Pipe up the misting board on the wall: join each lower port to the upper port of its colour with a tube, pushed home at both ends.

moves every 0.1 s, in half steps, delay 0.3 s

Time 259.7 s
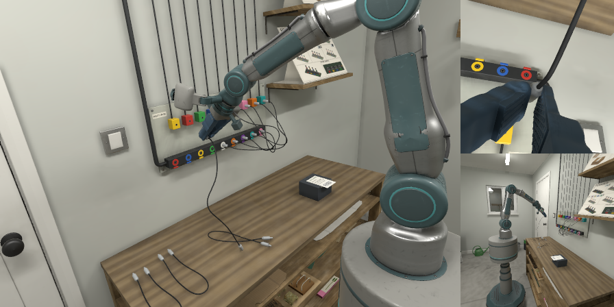C521 R471569478446573543428487431008e581486403

R513412511
R513412511
R513412509
R513416509
R513432507
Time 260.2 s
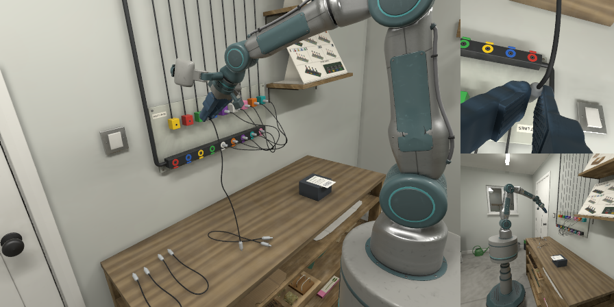C521 R473549481446573543428487431008e586485400

R509452505
R506474503
hold
hold
R502498498
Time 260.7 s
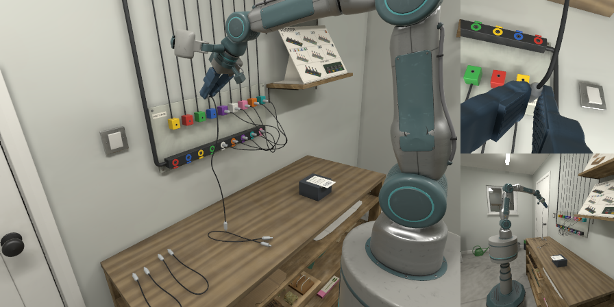C521 R475535483446573543428487432008e588485400

hold
hold
hold
hold
hold
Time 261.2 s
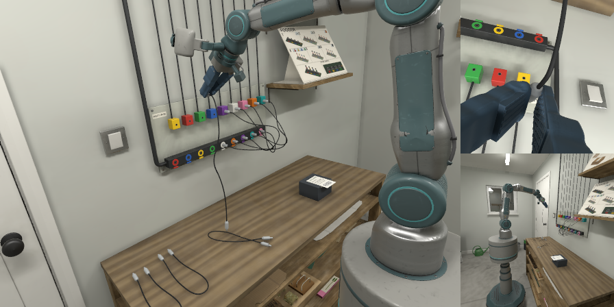C521 R475535483446573543428487432008e588485399

hold
hold
hold
hold
hold
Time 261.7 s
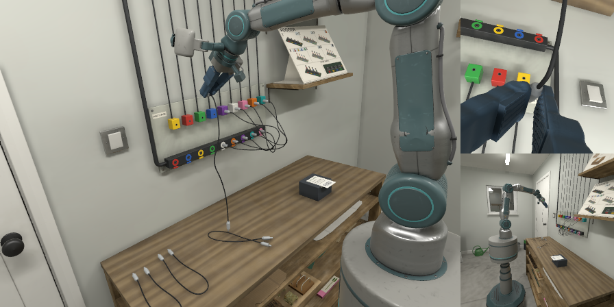C521 R475535483446573543428487432008e588485399

hold
hold
hold
hold
hold
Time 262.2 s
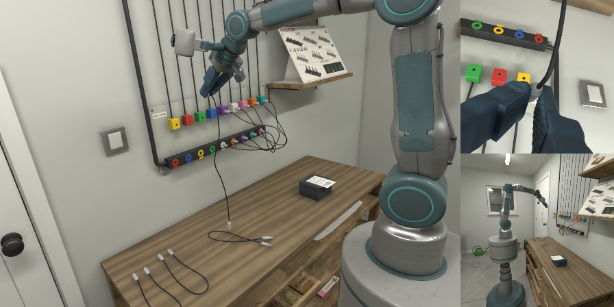C521 R475535483446573543428487432008e588485399

hold
hold
hold
hold
hold
R506498499
